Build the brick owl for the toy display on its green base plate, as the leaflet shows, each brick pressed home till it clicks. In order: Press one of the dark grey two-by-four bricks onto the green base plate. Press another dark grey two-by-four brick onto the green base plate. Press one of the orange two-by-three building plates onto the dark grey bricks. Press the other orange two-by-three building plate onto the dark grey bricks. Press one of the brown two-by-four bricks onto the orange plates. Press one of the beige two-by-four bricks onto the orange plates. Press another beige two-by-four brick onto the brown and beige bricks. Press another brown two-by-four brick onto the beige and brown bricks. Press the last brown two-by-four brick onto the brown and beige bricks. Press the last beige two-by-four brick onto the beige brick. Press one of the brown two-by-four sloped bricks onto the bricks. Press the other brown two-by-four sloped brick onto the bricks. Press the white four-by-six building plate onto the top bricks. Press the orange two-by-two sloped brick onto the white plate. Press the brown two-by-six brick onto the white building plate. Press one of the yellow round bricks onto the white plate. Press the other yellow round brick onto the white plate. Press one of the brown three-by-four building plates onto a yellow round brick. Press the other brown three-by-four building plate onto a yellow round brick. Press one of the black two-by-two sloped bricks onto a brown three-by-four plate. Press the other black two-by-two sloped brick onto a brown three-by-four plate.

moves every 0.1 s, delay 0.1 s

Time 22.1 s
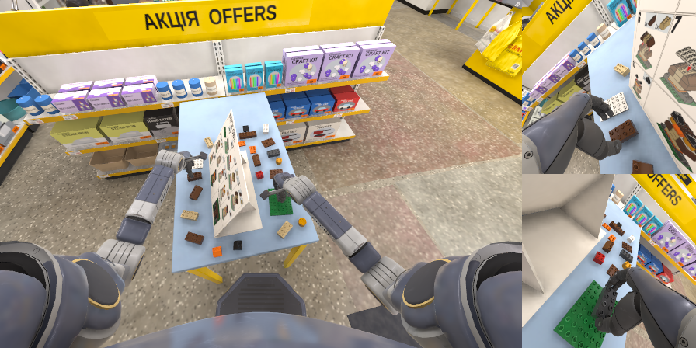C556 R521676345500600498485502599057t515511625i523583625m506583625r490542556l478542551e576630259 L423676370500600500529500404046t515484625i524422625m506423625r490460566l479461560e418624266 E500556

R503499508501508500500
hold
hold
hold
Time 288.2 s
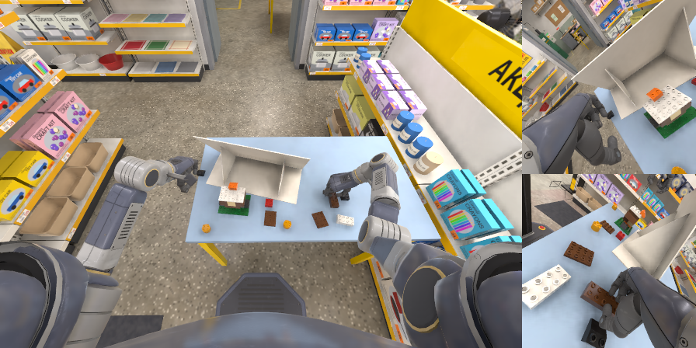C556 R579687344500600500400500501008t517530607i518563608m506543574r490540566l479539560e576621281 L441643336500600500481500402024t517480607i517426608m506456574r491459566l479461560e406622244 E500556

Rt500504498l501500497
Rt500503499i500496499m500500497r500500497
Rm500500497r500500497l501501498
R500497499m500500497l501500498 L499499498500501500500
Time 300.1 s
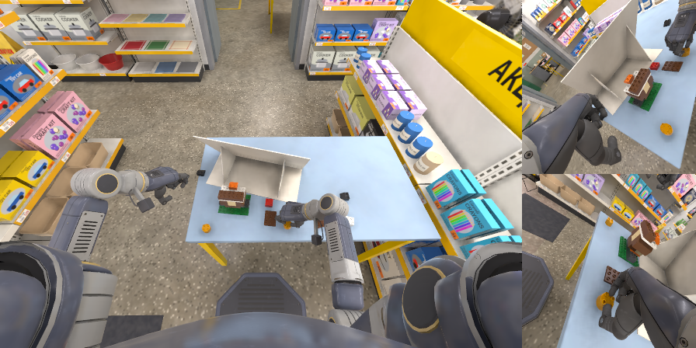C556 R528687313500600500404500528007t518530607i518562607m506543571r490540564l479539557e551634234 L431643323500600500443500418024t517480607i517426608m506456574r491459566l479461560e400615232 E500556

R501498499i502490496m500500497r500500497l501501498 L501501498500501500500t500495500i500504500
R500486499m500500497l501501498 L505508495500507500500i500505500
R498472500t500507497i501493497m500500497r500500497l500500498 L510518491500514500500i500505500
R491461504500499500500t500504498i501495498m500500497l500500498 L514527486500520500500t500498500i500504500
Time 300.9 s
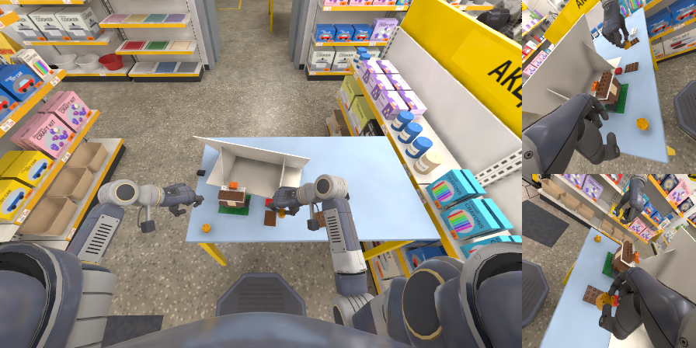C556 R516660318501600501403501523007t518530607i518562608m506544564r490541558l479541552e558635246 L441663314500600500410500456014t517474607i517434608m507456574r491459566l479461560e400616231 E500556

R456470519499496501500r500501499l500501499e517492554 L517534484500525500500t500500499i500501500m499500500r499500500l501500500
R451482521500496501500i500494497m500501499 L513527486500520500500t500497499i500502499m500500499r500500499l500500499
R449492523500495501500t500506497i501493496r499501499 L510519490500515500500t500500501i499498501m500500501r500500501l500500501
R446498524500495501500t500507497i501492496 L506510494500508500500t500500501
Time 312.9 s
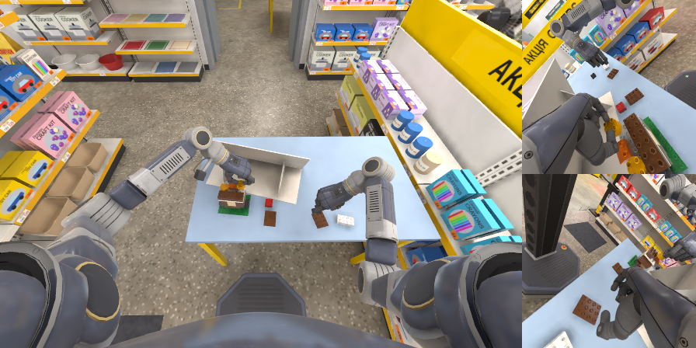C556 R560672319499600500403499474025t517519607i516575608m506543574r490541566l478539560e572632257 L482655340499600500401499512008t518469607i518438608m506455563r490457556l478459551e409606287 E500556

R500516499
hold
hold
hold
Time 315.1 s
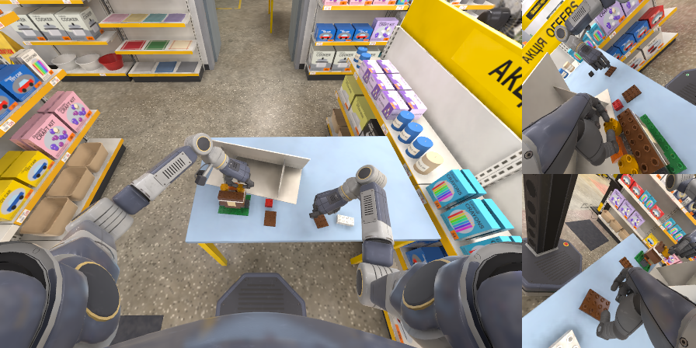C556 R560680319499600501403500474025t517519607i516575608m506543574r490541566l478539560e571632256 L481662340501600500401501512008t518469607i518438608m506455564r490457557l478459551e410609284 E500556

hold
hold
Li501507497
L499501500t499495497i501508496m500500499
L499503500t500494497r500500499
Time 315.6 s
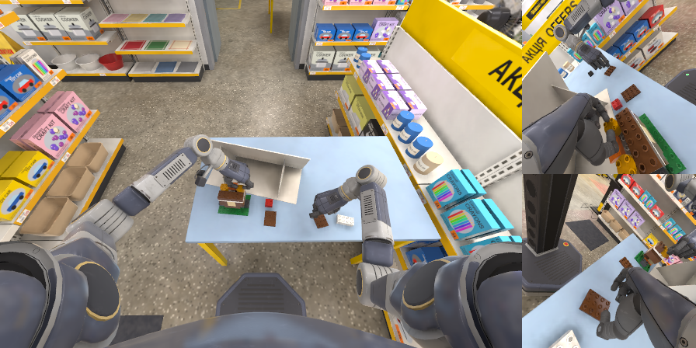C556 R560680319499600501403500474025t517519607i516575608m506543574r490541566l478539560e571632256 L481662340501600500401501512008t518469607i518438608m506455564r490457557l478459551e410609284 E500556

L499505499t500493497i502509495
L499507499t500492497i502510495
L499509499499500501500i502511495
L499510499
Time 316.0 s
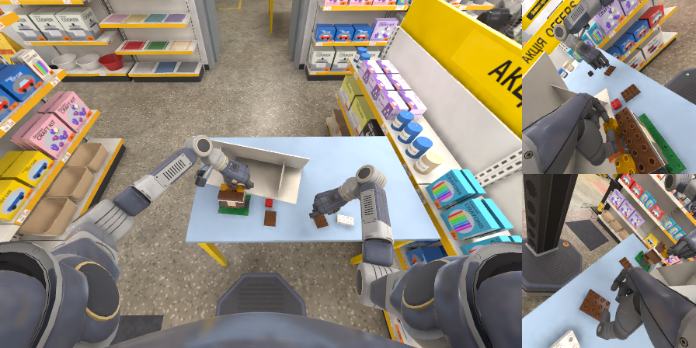C556 R560680319499600501403500474025t517519607i516575608m506543574r490541566l478539560e571632257 L481663340501600500401501512008t518469606i518437608m506455563r490457556l478459551e411609285 E500556

L499511499t501491496
hold
hold
L499508499t500496498i501506498
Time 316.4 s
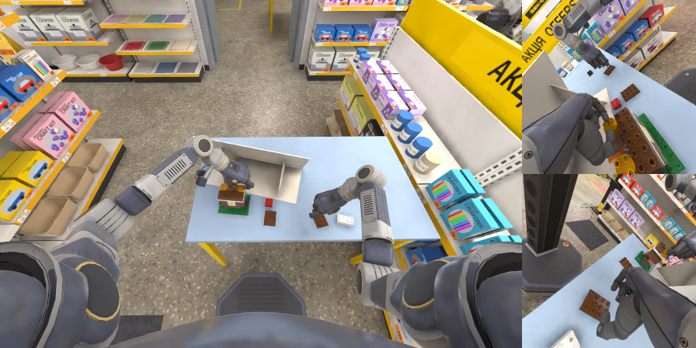C556 R560680320499600501403500474025t517519607i516575608m506543574r490541566l478539560e571632257 L481663341500600500401500512008t518469606i518437608m506455563r490457556l478459551e411609285 E500556

L499505499t500500501i500501500
L500503500t500502500i500499500
L502501499500500499500t500504501i500497500
L502500499
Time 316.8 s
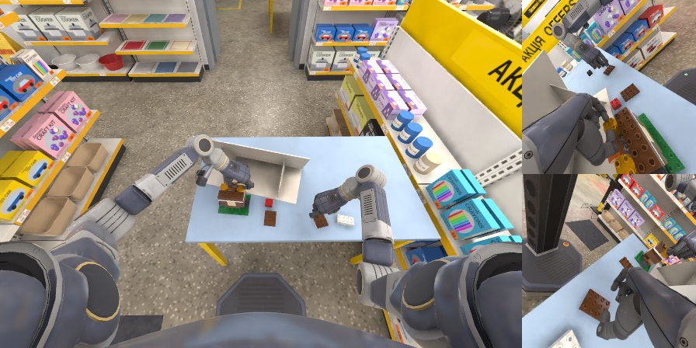C556 R560680320499600501403500474025t517519607i516575608m506543574r490541566l478539560e571632257 L481663340500600500401500512009t518470605i518437607m506455563r490457556l478459551e411609285 E500556

L500499499t500502500
L496495499e496496501
L493492499t499497501i500504500m500501512r500503510l501502509
L495493499i500505500
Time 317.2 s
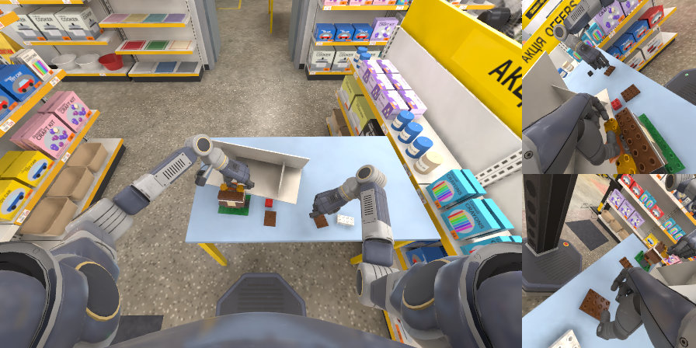C556 R560680319499600501403500474025t517519607i516575608m506543574r490541566l478539560e571632256 L480661340500600500401500512011t518472606i518435608m507456565r490458558l478459552e409608284 E500556

Lt500496501
L500500499t500497500i500505500
Li500505500
L501501499t500498500i500505500
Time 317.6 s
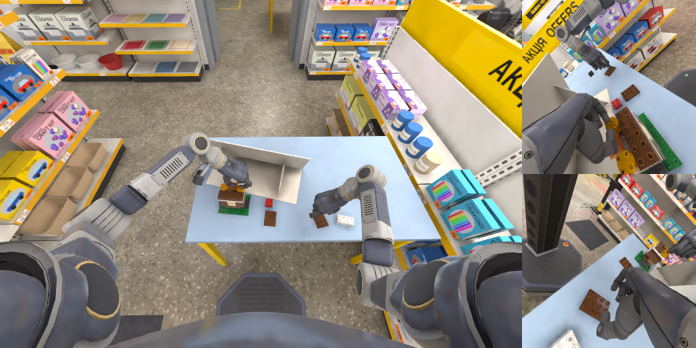C556 R560680319499600501403500474025t517519607i516575608m506543574r490541566l478539560e571632256 L480661340500600500401500512004t517468607i518440608m507456574r490460566l479461560e409608284 E500556

Lt500497500i500505500
Lt500497500i500505500
Lt501497500i501505500
Lt500497500
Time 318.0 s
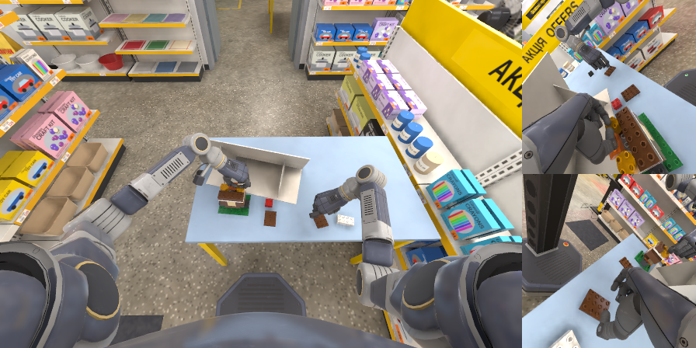C556 R560680319499600501403500474025t517519607i516575608m506543574r490541566l478539560e571632256 L480661340500600500401501512000t517464607i519447608m507456574r490460566l479461560e409608284 E500556

Lt500497500
Lt500497500
Lt500495500
L500502499501500501500t500495499
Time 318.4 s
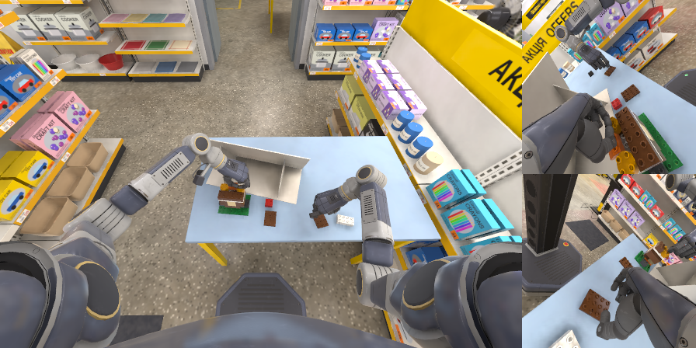C556 R560680319499600501403500474025t517519607i516575608m506543574r490541566l478539560e571632256 L480661340500600500401501512000t517462607i519448608m507456575r490460566l479461560e409608284 E500556

L500504499t500498498i500503498m500500499
L500505499500500500500t500498498m500500497r500499498l500500498
L499506499t501496497i501506497r500500497
L498506499t502492496i502508496m500500497l501500497
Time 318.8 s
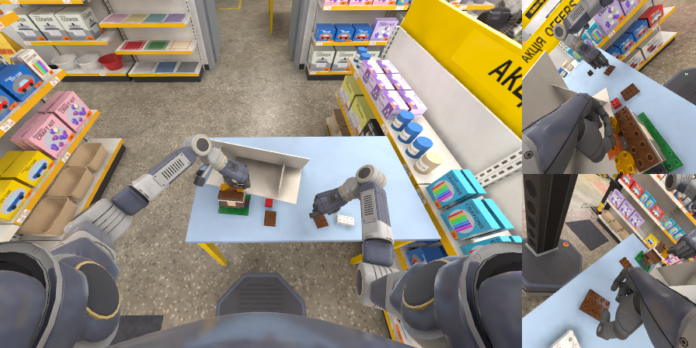C556 R560680319499600501403500474025t517519607i516575608m506543574r490541566l478539560e571632256 L480662340500600500401500512000t517460606i519449607m507456572r490460564l479461558e410609284 E500556

L498506499t502491495i502509495m500500497r500500497
L498507499m500500497r500500497l501499498
L498508499i502508496m500500497r500500497l500500498
L498508499m500500497r500500497l500500498
Lm500500497l500500498
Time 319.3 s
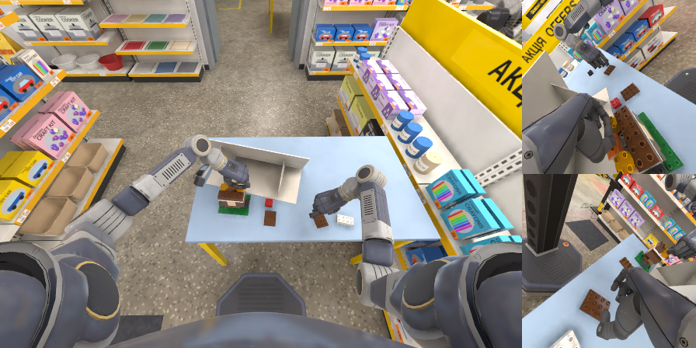C556 R560680320499600501403500474025t517519607i516575608m506543574r490541566l478539560e571632257 L480663340500600500401500512000t517460605i520450606m507456568r490460560l479460555e410609285 E500556

Lm500500497r500499497l500499498
Lm500500497l500499498
Lm500500497l500499498
L498509499m500499498r499499499l500499498
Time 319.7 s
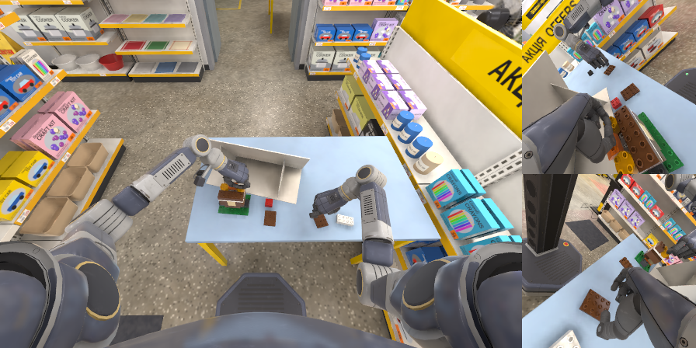C556 R560680320499600501403500474025t517519607i516575608m506543574r490541566l478539560e571632257 L480663340500600500401500512000t517460605i520450606m507456564r490459557l479459552e410609285 E500556

L498510499
L497510498r500499499
Lr500498499
L497510498499500501500
hold
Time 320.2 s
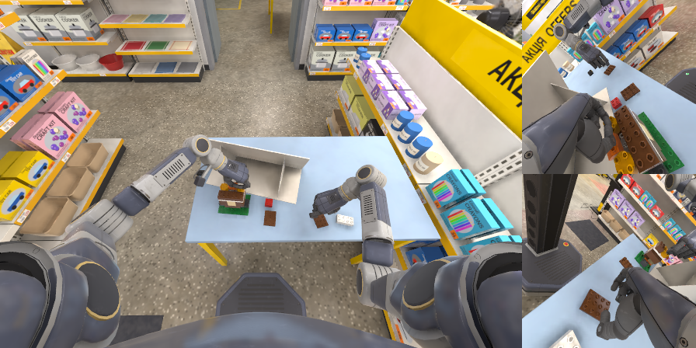C556 R560680320499600501403500474025t517519607i516575608m506543574r490541566l478539560e571632257 L480663341500600500401500512000t517460604i520449605m507455563r490457556l478458551e410609285 E500556

R499500499
R501506499 L498507498500500501500
R502514499 L498504498
R502518500499500499500 L498501498
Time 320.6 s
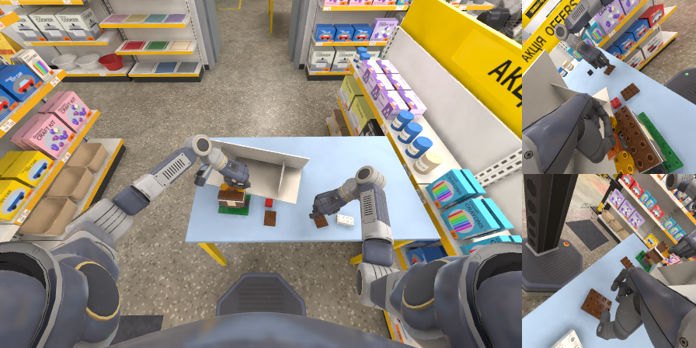C556 R561683319499600501403500474025t517519607i516575608m506543574r490541566l478539560e571632256 L480663340500600500401500512000t517460605i520449606m507455563r490457556l478458551e410609285 E500556

R501518499 L499498498
R500515499 L499497498t501494498i501505498m500500502r500501502l500501501
R499511499t500503500i500496500 Lt501499499i500498500m500502506r500503503l501503503
R500505499t500504500i501495500 L499497499t500503501i499493501m499501507r500502508l501502507
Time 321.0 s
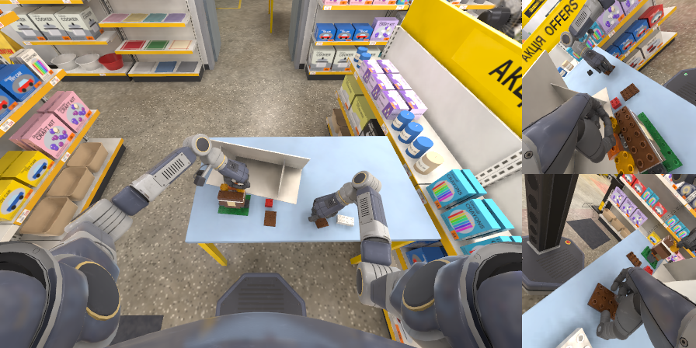C556 R561690319500600499403500474024t517520607i516574608m506543574r490541566l478539560e571632257 L480662340499600500401500511000t517460606i520449607m507456565r490458558l478460552e410609284 E500556

R500501499i501495500 L500495499t500504501i499493501m499501508r500501505l500501505
Ri500495500 L500494500l500500503
Rt500499499i500498499 L500493499r500500502l500500502
Rt500503498i500495498m500500498r500500498l501500498 L500495499t500501500m500500502
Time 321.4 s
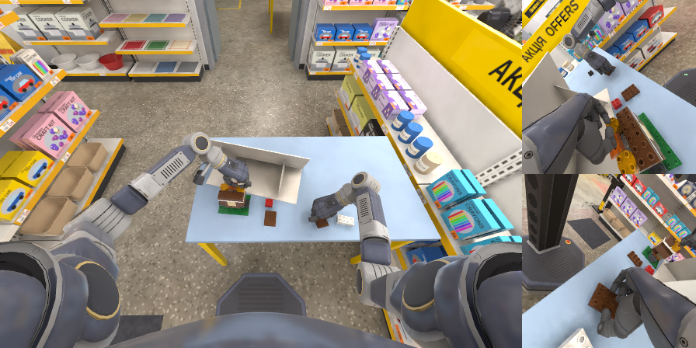C556 R561690319500600500403500474020t516522607i517570608m506543574r490541566l478539560e571632257 L480660340499600500401499512000t517463607i519443608m506457573r490459563l478461557e409608284 E500556

Rt500506498i501493497m500500497r500500497 Lr500500502
Rt500505499i501495499m500500497l501500497 Lr500500502l501500501
Rt500503499i501496499m500500497r500500497
R500499499t500502499i500497499m500500497r500500497l500500498 L500499499
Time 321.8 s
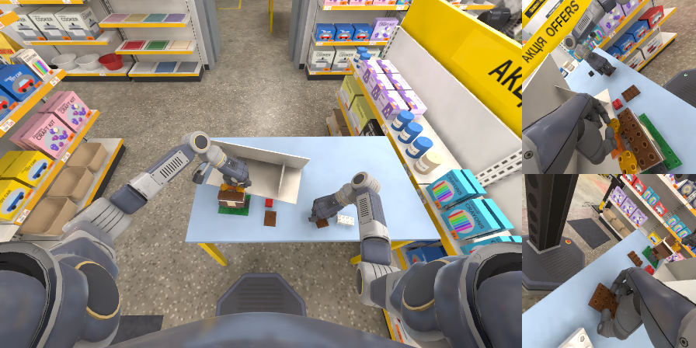C556 R561690319500600500403500474019t517522607i517569607m506543571r491541563l479539557e571632257 L480659340499600500401500512000t517464606i519442608m506457574r490460566l479461559e409608285 E500556

R500488499m500500497l500500498 L497493496501499500500
R499475499t500501499m500500497r499500497l500500498 L493487491501497500500e489498491
R490464500500501500500m500500497l500501498 L483490480500492499500e482504475
R480457502500502500500m500500497r500500497l500501498 L473497470500488499500e479512457
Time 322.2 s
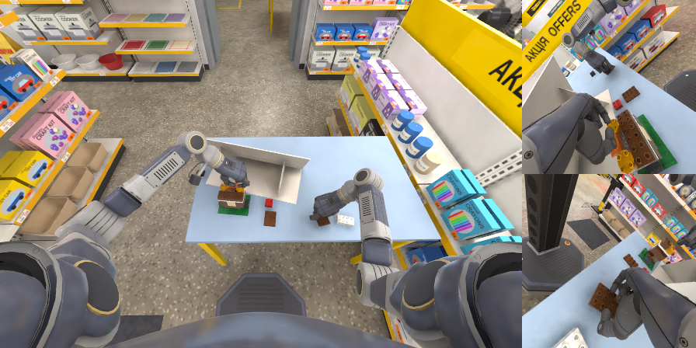C556 R561683319500600500403500474019t517522607i517570608m506544567r490540560l479539554e571632256 L477656337499600501400499508000t517464606i519442608m506457574r490460566l479461559e406608282 E500556

R472454504500503500500t500502499i501496498r500501498l500501498 L468501465500486500500e482515446
R467455506500504500500t500503499i501495498m500501498r500501498l500501498 L468502464500485500500e488514442
R462459503499504500500t500504499i501494498 L469506465499485500500e494512440
R458465497499505501500t500505498i501493498m500501498r500501499l500501499 L470512467499486500500e500510440
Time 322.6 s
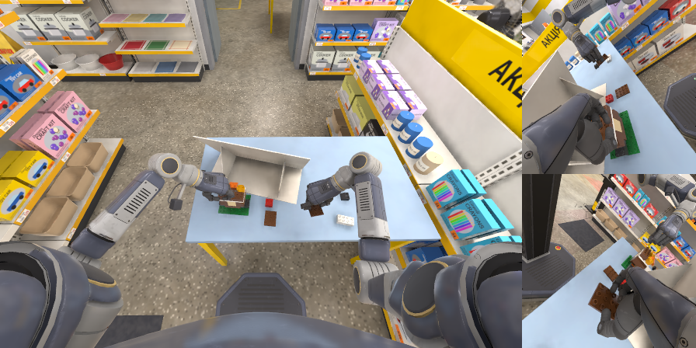C556 R546661321501600499402501480020t517522607i517570607m506544564r490541557l478541552e570632259 L462657320500600501402500483000t517464606i519442608m506457574r490460566l479461559e399615252 E500556

R454475490500505501500t500506497i501492497r500501499 L474521471500488500500e505508446
R450486483500505500500t500507497 L479527476500490500500e507504456
R448494483500506500500r500501499 L485524482499492500500e501497471
R447498490501506501500 L489519488499495501500e493491485
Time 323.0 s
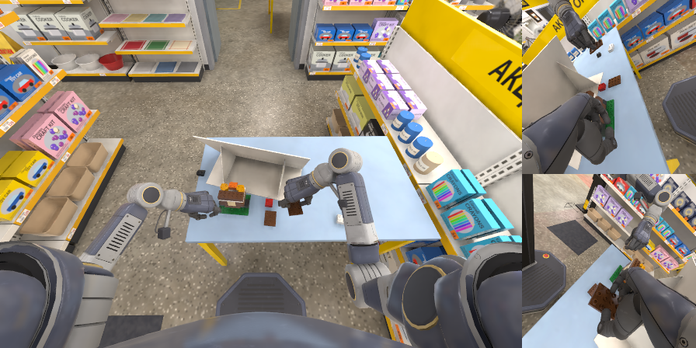C556 R524653316501600499401501488020t517522607i517570608m507545563r490542556l478542551e565633257 L453667310501600501406501467000t517464606i519442608m506457574r490460566l479461559e401617232 E500556

R447500504500506501500 L494512493500498501500e493492494
R449500517500506501500
R451500526501506501500 L500500500
R453500530501506501500
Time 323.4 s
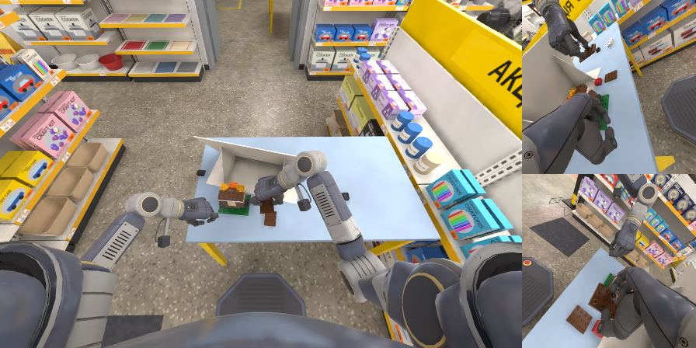C556 R503654320501600499400501496020t517522607i517570608m507545563r490543556l478542551e564632262 L451670308500600501406500465000t517464606i519442608m506457574r490460566l479461559e399615230 E500556

R456499531501506501500
R460499529501506501500
R468499524501505501500
R477499518501503501500
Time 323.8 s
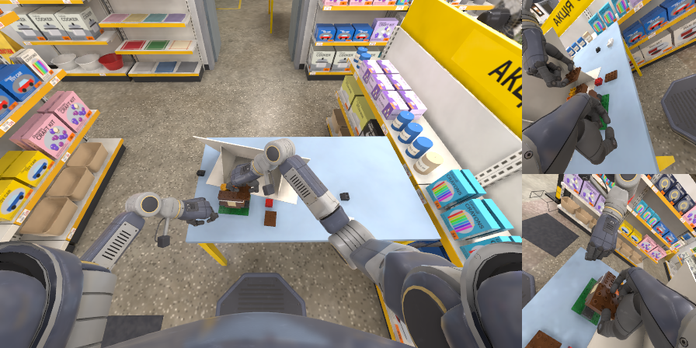C556 R482654333501600499400501505020t517522607i517570608m507545563r490543556l478542551e558625282 L451670308500600501406500465000t517464606i519442608m506457574r490460566l479461559e399615230 E500556

R488499510501502501500
Rt500505498i501493497
Rt500502498i501496498
Rt500501499i501497499
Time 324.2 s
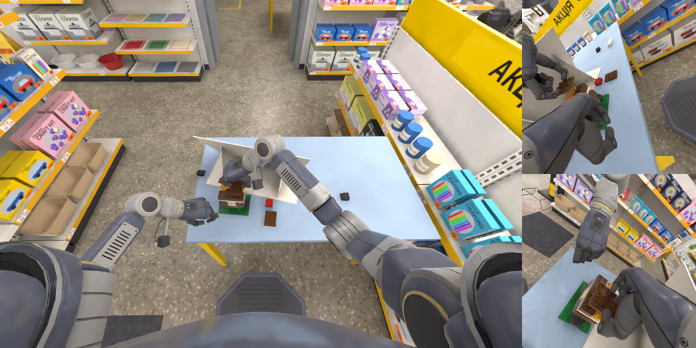C556 R479653336500600500400500507020t517522607i517570608m507545563r490543556l478542551e556623284 L451670308500600501406500465000t517464606i519442608m506457574r490460566l479461559e399615230 E500556

hold
Rm500500501
R502500500
hold
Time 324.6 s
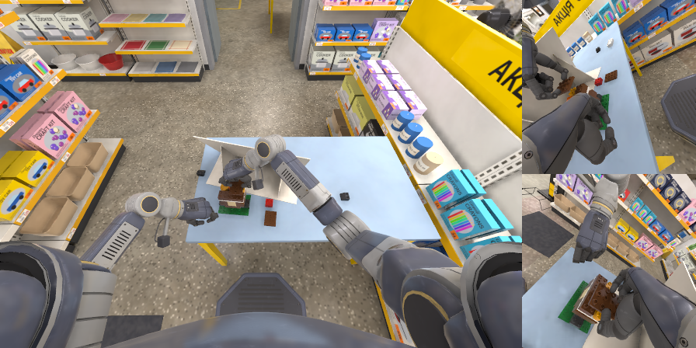C556 R479654336500600500400500507020t517522607i517570608m506545563r490543556l478542551e556623284 L451670308500600501406500465000t517464606i519442608m506457574r490460566l479461559e399615230 E500556

R502500499 L502499499
hold
hold
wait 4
R500506498
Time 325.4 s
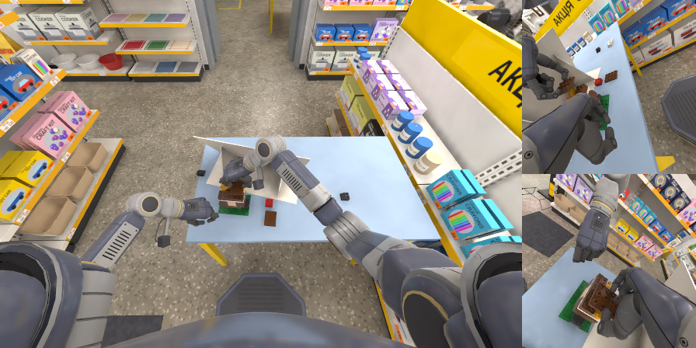C556 R479654336500600500400500507020t517522607i517570608m506545563r490543556l478542551e556623284 L451670308500600501406500465000t517464606i519442608m506457574r490460566l479461559e399615230 E500556

R500513498
R500515498
R501512499
R501508499
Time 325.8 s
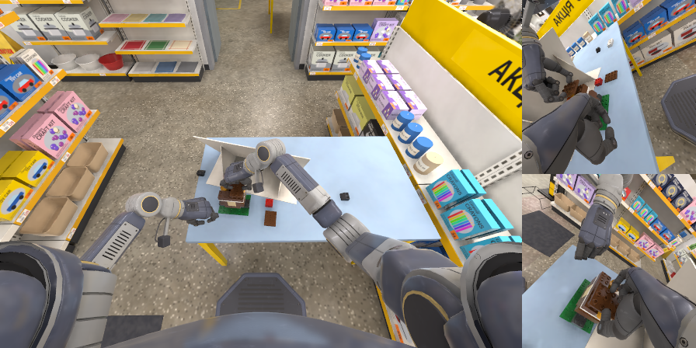C556 R479659336500600500400500507020t517522607i517570608m506545563r490543556l478542551e556624282 L451670308500600501406500465000t517464606i519442608m506457574r490460566l479461559e399615230 E500556

R501504499
R500501498
R500500498i500496498
R501500498
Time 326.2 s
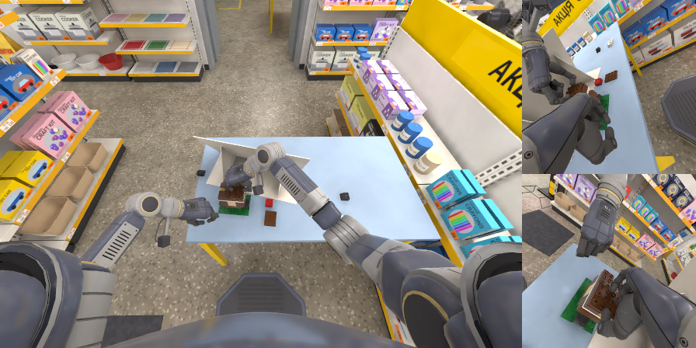C556 R479661336500600500400500507020t517522607i517570608m506545563r490543556l478542551e556625282 L451670308500600501406500465000t517464606i519442608m506457574r490460566l479461559e399615230 E500556

R502500499
R502500501
R501500501
R500502500t500502499i501495499
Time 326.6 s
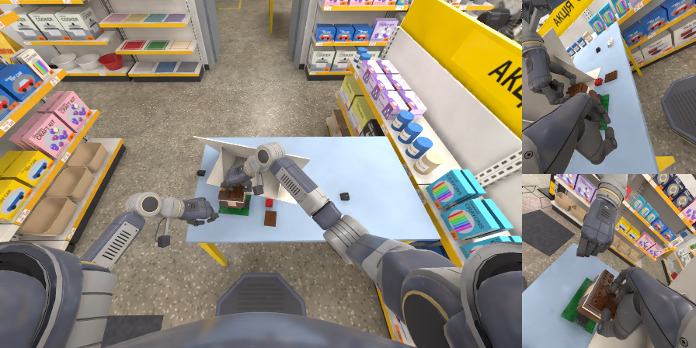C556 R479661336500600500400500506020t517522606i517570607m506545564r490543556l478542551e556625282 L451670308500600501406500465000t517464606i519442608m506457574r490460566l479461559e399615230 E500556

R501505499500501500500t500503499
R501508498t500504498i501494498m500500499
R502511498499500499500t500505499i501493498
R502513498t500506499i501492498
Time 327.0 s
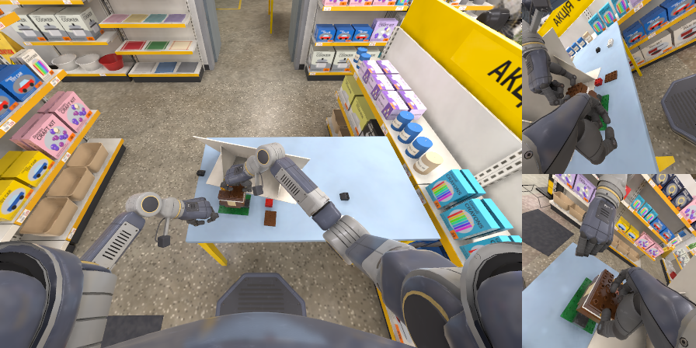C556 R479661337500600500400500507020t517522606i517570606m507545563r490543556l478542551e556625282 L451670309500600501406500465000t517464606i519442608m506457574r490460566l479461559e399615231 E500556

R502515498t500507499i501491498
R502518498
R502519497498500498500
hold
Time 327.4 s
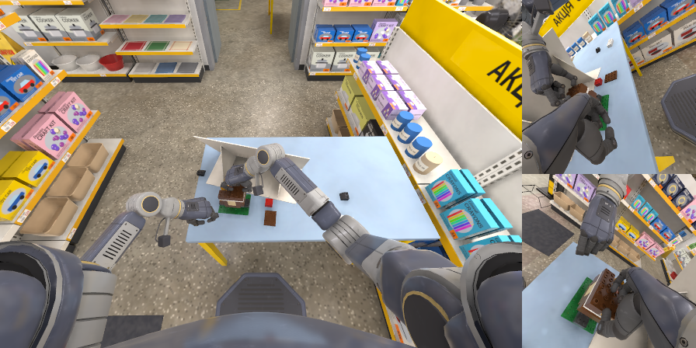C556 R479662337500600500400500507020t517522605i517571605m507545563r490543556l478542551e555625283 L451670309500600501406500465000t517464606i519442608m506457574r490460566l479461559e399615232 E500556

hold
R502512498499500499500t500505500i501493500
R501507498t500502500i500497500
R501503498500499500500t500499500i500501500
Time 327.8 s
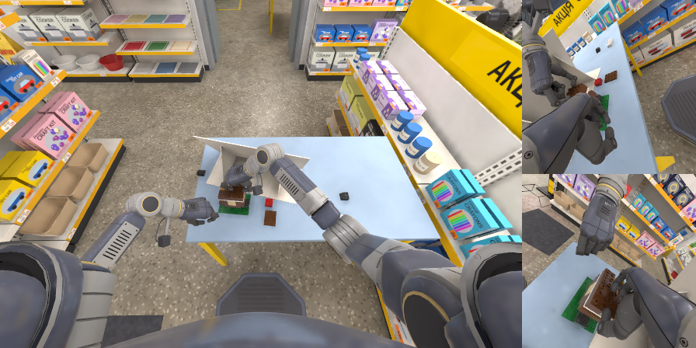C556 R479662337501600499400501508020t517522605i517570605m507545563r490543556l478542551e556625283 L451670309500600501406500465000t517464606i519442608m506457574r490460566l479461559e399615231 E500556

R501498498t500498500i500502500
R500497498
hold
R501496499t500499500i500501501m500499505r500500503l501498502e503498503
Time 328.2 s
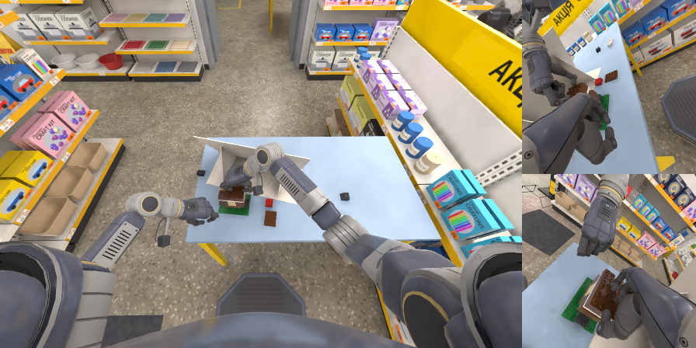C556 R479662336501600500400501507023t517521605i517572605m507545563r490543556l478542551e556625282 L451670308500600501406500465000t517464606i519442608m506457574r490460566l479461559e399615230 E500556

R501495499t500499501i500502502m500499506r500499504l500499503
R501493499i499502502m500500506r500498507l501498506
R501492499m500500506r500499504
Rm500500506r499501503l500500503
